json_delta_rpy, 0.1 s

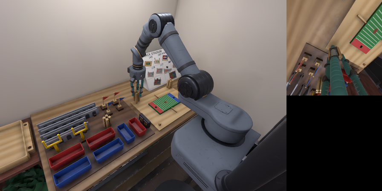R 610 -11 105, -1 0 -100, -23 -97 0, 42. Base. Camera -6 460 719, 59 -51 -63, -61 -79 6

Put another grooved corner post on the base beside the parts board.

{"arm": {"position": {"x": -0.1, "y": -0.1, "z": -2.2}, "grip": 0.28}}
